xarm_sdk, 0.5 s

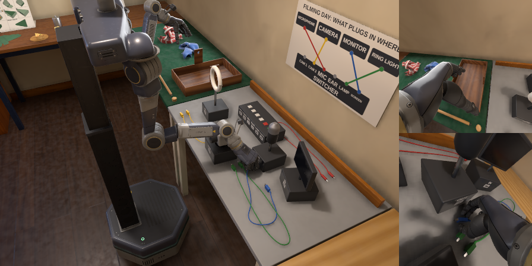R 463 -370 18, 8 6 -99, 58 -81 -1, 24, tips 15 28 124, 24 66 126, 7 66 125, -10 40 66, -21 39 59. L 441 331 361, 24 -34 -91, -82 -57 0, 96, tips 15 12 123, 21 -106 124, 4 -106 125, -13 -107 122, -28 -104 102. Base. Camera -93 -1088 1011, 30 68 -67, 91 -41 -1
right.set_servo_cartesian([463.2, -370.1, 18.2, -179.7, -6.0, 35.4])
right.set_gripper_position(210)
right.move_thumb(15.0, 27.6, 124.2)
right.move_index(23.6, 66.1, 125.5)
right.move_middle(6.5, 66.4, 125.1)
right.move_ring(-9.6, 40.2, 66.2)
right.move_little(-21.0, 39.3, 59.3)
left.set_servo_cartesian([440.6, 330.7, 360.7, -179.8, -25.0, -55.2])
left.set_gripper_position(850)
left.move_thumb(15.0, 12.0, 123.1)
left.move_index(21.1, -105.7, 124.2)
left.move_middle(4.0, -106.2, 125.3)
left.move_ring(-12.5, -106.9, 121.5)
left.move_little(-28.1, -104.4, 102.2)
base.move(0.0, 0.0, 0.0)

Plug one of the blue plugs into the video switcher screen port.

right.set_servo_cartesian([463.2, -370.1, 18.8, -179.8, -6.0, 35.5])
right.set_gripper_position(119)
right.move_thumb(15.0, 32.1, 124.2)
right.move_index(23.6, 60.1, 125.6)
right.move_middle(6.5, 61.9, 125.1)
right.move_ring(-9.6, 40.3, 65.9)
right.move_little(-20.5, 39.3, 58.7)
left.set_servo_cartesian([440.6, 330.6, 360.7, -179.8, -25.0, -55.2])
base.move(0.1, 0.0, 0.0)
